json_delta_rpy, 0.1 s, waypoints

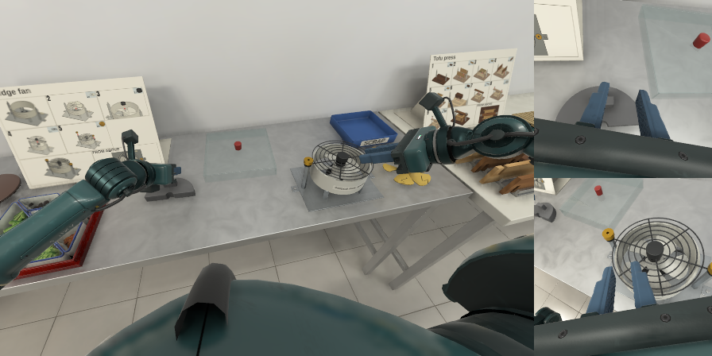R 423 -333 195, 64 46 -61, 58 -81 -1, 21. L 584 163 99, 74 -21 -64, -27 -96 0, 35. Base. Camera 108 -17 510, 68 -15 -72, -22 -98 0

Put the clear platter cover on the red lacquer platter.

{"right": {"position": {"x": -0.3, "y": 0.1, "z": -0.4}, "rotation": {"roll": -0.1, "pitch": 0.0, "yaw": 0.7}}, "left": {"position": {"x": 24.9, "y": -48.9, "z": 5.8}, "rotation": {"roll": -0.7, "pitch": -0.9, "yaw": -3.5}, "grip": 0.35}}
